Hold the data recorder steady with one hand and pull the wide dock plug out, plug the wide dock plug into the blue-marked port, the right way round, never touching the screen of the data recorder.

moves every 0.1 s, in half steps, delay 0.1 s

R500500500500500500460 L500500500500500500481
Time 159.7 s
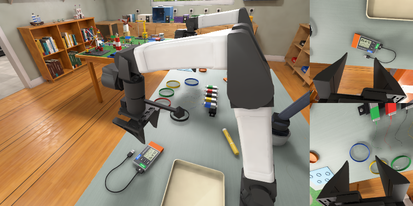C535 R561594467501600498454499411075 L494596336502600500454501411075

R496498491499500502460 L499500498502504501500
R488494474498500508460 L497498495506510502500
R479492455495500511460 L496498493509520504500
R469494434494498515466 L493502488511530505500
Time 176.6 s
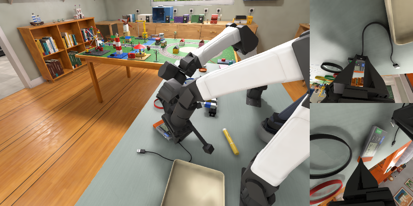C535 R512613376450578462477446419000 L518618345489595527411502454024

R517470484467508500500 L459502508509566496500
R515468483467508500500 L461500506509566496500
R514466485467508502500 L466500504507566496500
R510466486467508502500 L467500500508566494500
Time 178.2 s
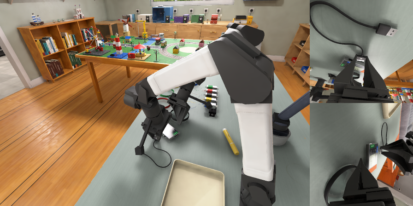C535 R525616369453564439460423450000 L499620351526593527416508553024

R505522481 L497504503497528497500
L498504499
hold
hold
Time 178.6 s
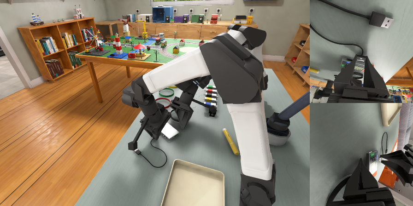C535 R527617364453563438461422451000 L498620353530593523424509565024

hold
hold
hold
hold
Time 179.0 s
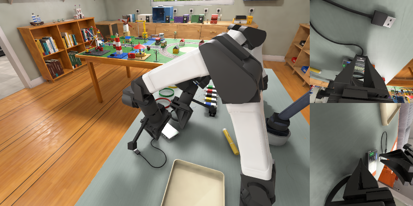C535 R527617364452563438461422451000 L499620352531592522425509566024

R490520497501504498500 L499500498498502506500
R478520496500506500500 L503496495497502510500
R468518502501508502500 L508496494497502512500
R459514506501510502500 L515494491
R458512510503512505500 L514490495497502510500
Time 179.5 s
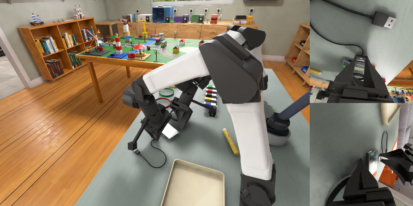C535 R526618364452563439460422452000 L500621352530593521425509566024

R461512508 L514490495497500510500
R468514502 L515494498496500509500
R473518493 L517496496
R479528493504506499500 L514506495495500505500
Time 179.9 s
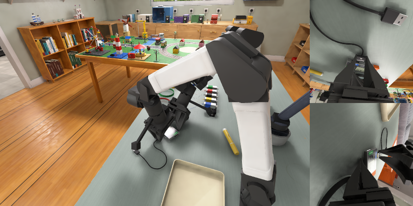C535 R523618364450562440460422452000 L502620351528594520426508567024

R488538497506506493500 L510514492495498503500
R497554505511508488500 L504518493494498500500
R506568510513508483500 L504520491
R510570511
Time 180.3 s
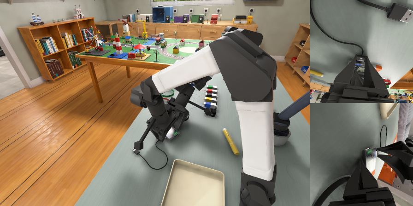C535 R521618364449562440460422453000 L503621351527594519426508566024

R510570511515506483500
hold
R510568511514506485500
hold
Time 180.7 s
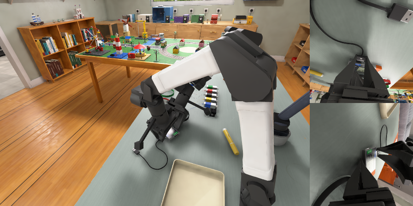C535 R521619364450563441458422452000 L503621351527594519426508566024

hold
L514508504501502498500
L521498514505504497500
L526496519
L532496519505506497500
L536496503502506494500
L536498482496504491500
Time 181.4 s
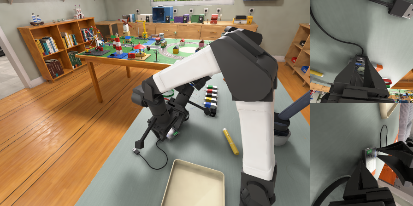C535 R521619364450563441458423452000 L505621352528594519427508568024

L531498475
L527498476
L526498480
L523498483
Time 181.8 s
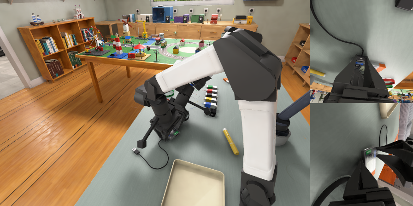C535 R521619364450563441458423452000 L507621351529594518428509569024

L517498492500500494500
L511498497503500497500
L511498499
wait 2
L520498487500490494500
L528498478496480491500
L531498475494478490500
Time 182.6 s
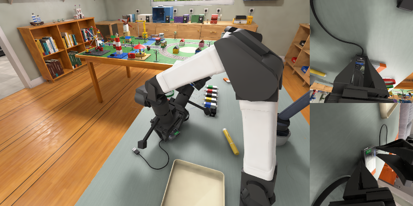C535 R521619364450563441458423452000 L507621351528594518428508568024

L530498479495480488500
hold
L519498489498490491500
L514498495502492494500
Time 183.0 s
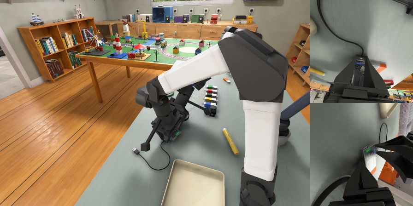C535 R521619364450563441458423453000 L508621349528594519423510563024

L507498504503494497500
L507498504504496499500
L507498504
hold
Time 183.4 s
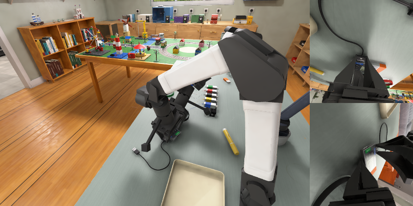C535 R521619364450563441458423453000 L508621349528594520423510562024

hold
L512498501503492497500
L515498500501490496500
L517498498
L519496497500490494500
L520496493
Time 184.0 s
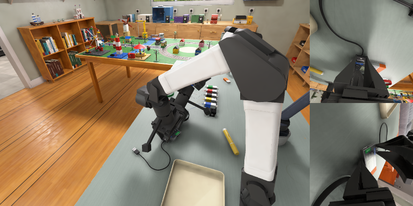C535 R521619364450563441458423453000 L508621350527594520421510561024

L520496493
L520496493500496494500
hold
hold
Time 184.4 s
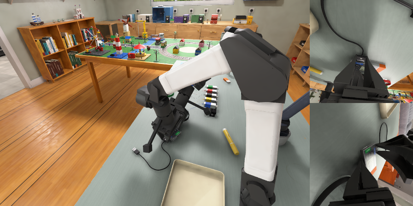C535 R521619364450563441458423453000 L509621349527594520420510559024

L514496487497498495500
L509496480497496497500
L510496478
L512496478495498497500
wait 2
L510496484
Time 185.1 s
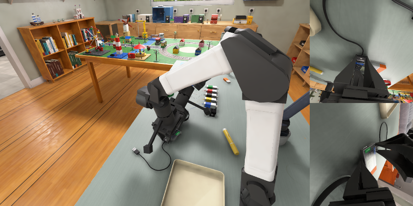C535 R521619364450563441458423453000 L509621348527594520420511559024

hold
L509498488498500499500
R515570514514506485500 L506498500502506499500
R520574518515504481500 L504500516508512500500
R518574517 L505498530517518498500
R515576514515504483500 L509496546524522496500
R512578511516506486500 L525494556530522489500
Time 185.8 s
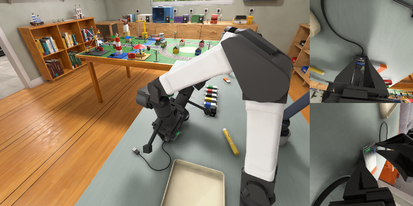C535 R521619364451563441458423453000 L509621349528594521423509563024

R509578506516506488500 L542492569534520480500
R505580505517506490500 L559488577536514474500
R503582503517506492500 L573486585538506466500
R502582501 L586482592541500461500
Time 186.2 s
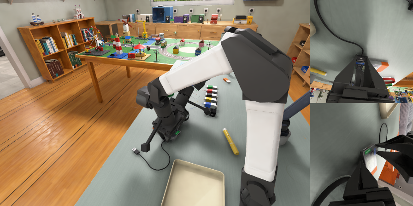C535 R521619364451563441458423453000 L509620350529593522426507567024

R500584500516508494500 L600476600544498456500
R499584498517508496500 L611474607548502450500
R497584497 L622470612553510446500
R495586495 L629466616556516442500
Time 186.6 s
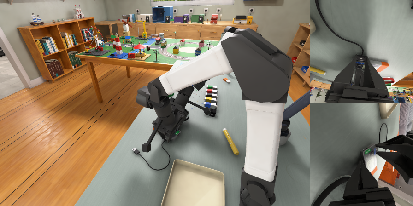C535 R521619363451563441458423453000 L510620351530593523425508566024

R493586494517508498500 L638462620560518437500
L645460618556510434500
L649460613552500433500
L649460611551504431500
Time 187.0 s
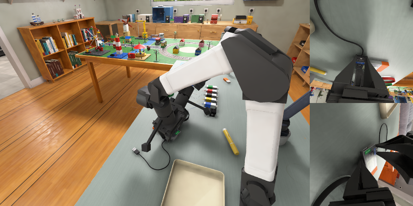C535 R521619363451563441458423453000 L511620351531592523426509567024

L649458611553512431500
R493586494 L650458609550508432500
L651458609551502431500
R491586494519510499500 L650458609550502432500
R493586496 L644460605550504434500
R496584499517510496500 L623470592541506445500
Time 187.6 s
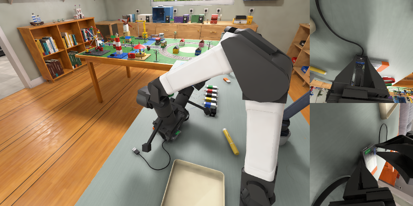C535 R521619363451563440458423453000 L510620351530593522425509566024

R503582505518508494500 L594482574532506457500
R508580510517508490500 L569488551523504469500
R513578514516506488500 L542494529513504481500
R518574519517506484500 L516500508502502492500
R521572522515506481500 L494504490496502501500
R523572522 L491504487493502502500
L491504487493502502500
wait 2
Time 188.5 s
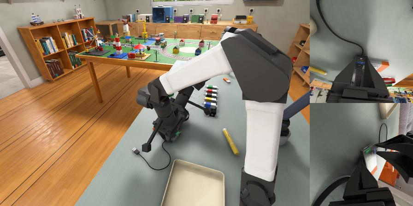C535 R521619364451563440458423453000 L510621350529593521425509566024

hold
R521574516 L517502515504502493500
R517578513516504486500 L537500534512502485500
R514580508 L555496551518502478500
R511582505516504488500 L572492564524500471500
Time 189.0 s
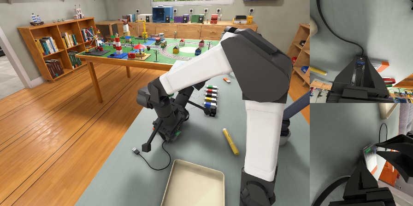C535 R521619364451563440458423453000 L510621350530593521426509566024

R508582502515506489500 L586486576530500464500
R507584498 L602480586536498458500
R506584493517506492500 L617474598542498451500
R503584490516506494500 L631468608547498444500
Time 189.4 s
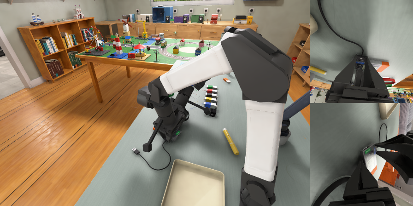C535 R521619363451563440458423453000 L511620350530593521425510565024

R501586488 L639462617553504439500
R500586484516506496500 L647456625558510436500
R497588481 L656452631563518434500
R495588478517506498500 L662448639567520431500
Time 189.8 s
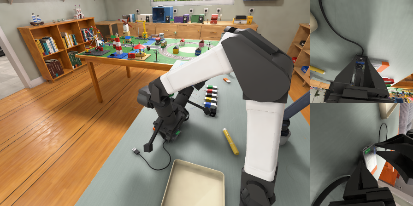C535 R521619363451563440458423453000 L512620351531593522424510564024

L664446640566512428500
L663446635562504427500
R495588480 L663446637564510428500
L660446639567516431500
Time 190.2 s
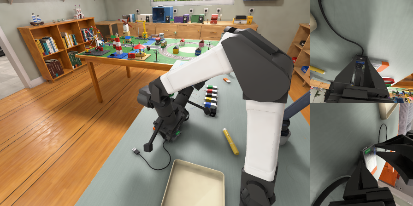C535 R522619363451563439458422453000 L512620351531592522424510564024

L661446637566514430500
L661446637564508428500
L661448637564508428500
L660448634564510430500
R498588485 L647454627560512435500
R499586487517506496500 L633460617554512442500
R502584492516506494500 L619466605548510448500
R503584495 L606472593543510455500
R507582498517506492500 L591478581537510462500
R508580502517506490500 L575484569531508469500
R509578504516506488500 L562488555525508474500
R513576507 L549492542520506480500
R513574512516506486500 L538494530514506487500
R517574515517506484500 L525496517508506492500
R518572517515506481500 L511498505501504498500
R520570520 L497500495497504503500
R522570520 L495500495495504503500
hold
L497500495
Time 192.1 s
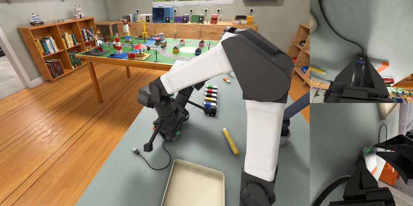C535 R521619364452563439458422453000 L510621350528594521423509564024

hold
R518566519 L499500498498502501540
R507544512509502488500 L495498497498502501540
R498516506503500495500 L492498498499502504540
R505498512501500496500 L477502510504502509520
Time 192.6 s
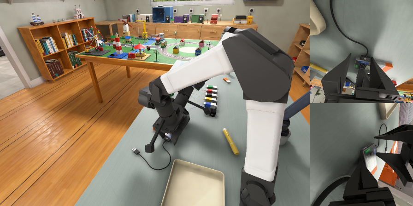C535 R521618364452563439458423453000 L513620347533593517424515563071

R516482519501498498500 L466502520509504515500
R527462530 L457482522512504518500
R537442541 L453460521511504519500
R540422543 L454448525509492521500
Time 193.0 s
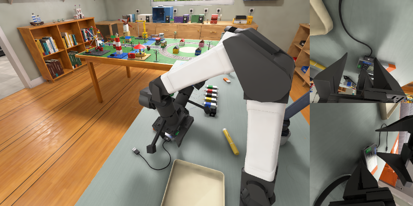C535 R523617367452564440457423453000 L513619348532593518424514563075

R536406538 L460444527503476519500
R532396529499496504500 L470460527496462514500
R526398527499496504500 L478478529493452511500
R509420546498504501500 L481488532492446508500
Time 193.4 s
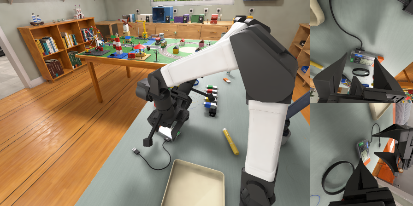C535 R525604371450562440459422453000 L508614351525594521418509557075

R488442571498512499500 L483492535492442508500
R466456601499522502500 L483492535492440506500
R454462620499528504500 L481492534492440506500
R454462631498530506500 L481492532490440506500
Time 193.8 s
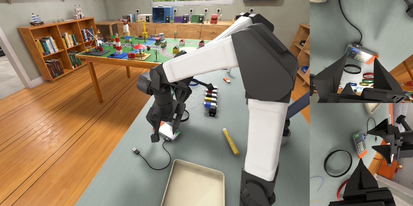C535 R523598381446562443455422457000 L507612355517596523407508536075

R457458635500530508500 L483492533490440506500
R465456636499530510500 L484492531490438506500
R472452631499530510500 L486496531490438506500
R481452621501526511500 L486502529492438506500
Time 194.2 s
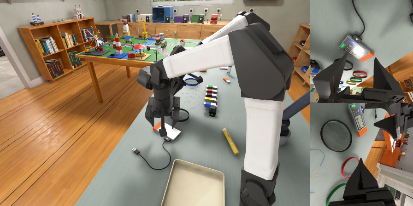C535 R516597405435562456448422466000 L506610359509597523401507508075

R489452607501522511500 L484508529492440506500
R493460583500516508500 L484512531492440506500
R497466559500512506500 L483514533492440506500
R500470533 L485512535492440506500
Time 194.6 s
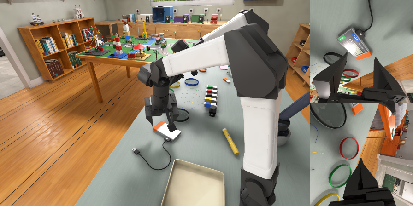C535 R514594419429561464446420472000 L505611362503598521401506485075

R500472515 L488512532492440506500
L492512525491440504500
L497512518489438503500
L497514518487438503500
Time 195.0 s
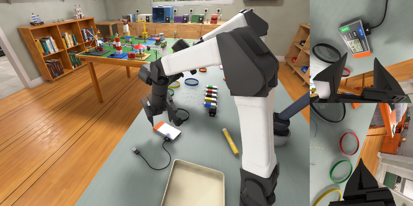C535 R514594422429561465445421473000 L504612366496599516409503458075

L497514520489440503500
L496514522488440505500
L494514521488442505500
L495512517488448505500
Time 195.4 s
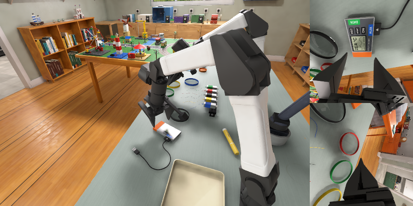C535 R514594422429561465445421473000 L504614369491599511423500436075

L494510515491454504500
hold
hold
hold
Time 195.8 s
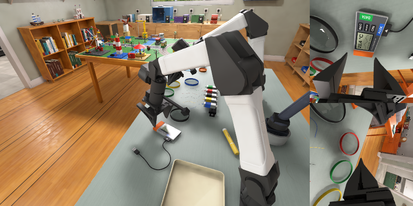C535 R514594422429561465445421473000 L503614370488599507435498424075

L494516498498488499500
L488526497502488499500
L486534496503486497500
L486544496503488497500
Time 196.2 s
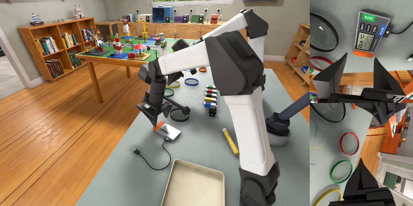C535 R514594422429561465445421473000 L502615370488599507438498422075

L491548494501490496500
L497548495
L502544501
L503536503
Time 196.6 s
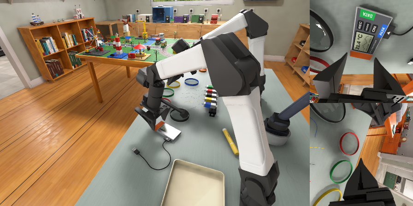C535 R514594422429561465445421473000 L501618369488599507440498420075

hold
L503526503
L504522501
hold
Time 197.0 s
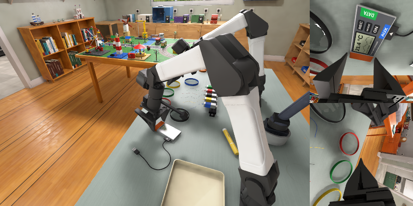C535 R514594422429561465445421473000 L501620370487599508441499420075

L507522498499498496480
L507520498
hold
hold
hold
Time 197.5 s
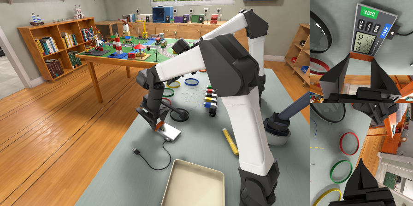C535 R514594422429561465445421473000 L501620370487599508441499420060

L507520498499498496490
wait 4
L505518497
L502506494502504499500
L498494491506512502500
L496490484508524502500
L496488476508538502500
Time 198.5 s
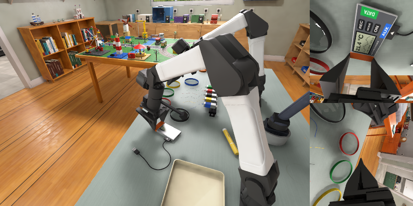C535 R514594422429561465445421473000 L501620370487599509440499420059

L493488471508548502500
L491488471508556502500
L493490471510560503500
L495488472510562501500
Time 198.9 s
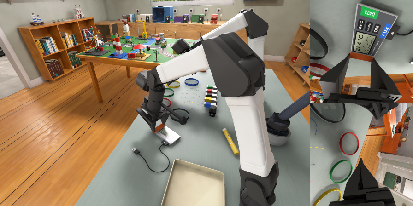C535 R514594422429561465445421473000 L501620366489599511428500431059

L500488469509562498500
L503486466507564496500
L503486466505564495500
L505486466505564495500
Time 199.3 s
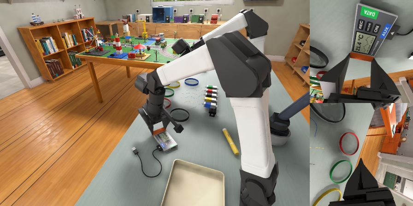C535 R514594422429561465445421473000 L501620361494599515413502451059

L503486464505564495500
L503486464507564498500
L501486463507562498500
L503488464507564498500
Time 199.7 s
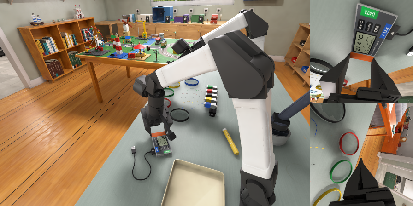C535 R514594422429561465445421473000 L501620356501599517402505479059

L503488466507564498500
L503486466507564498500
L505486464507564496500
L505486464507562498500
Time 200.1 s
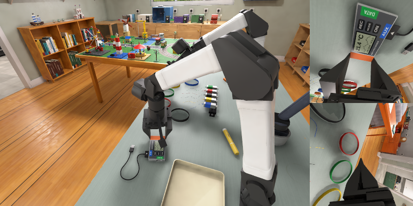C535 R514594422429561465445421473000 L501620351507598517400507506059

L501488463502558499500
L499488465498552501500
L497490470497544503500
L498492477497536503500
